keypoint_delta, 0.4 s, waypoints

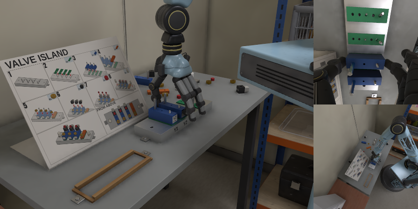R 48 396 925, 1 100 0, 79 -1 -61, 90, tips 0 -59 176, 30 95 176, 0 55 178, -30 95 176. Base. Camera 460, 0 39 92, 100 1 0

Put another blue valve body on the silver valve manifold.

R522473529492501507507501495t500494501i500503499m500505500r500503499 B500500500
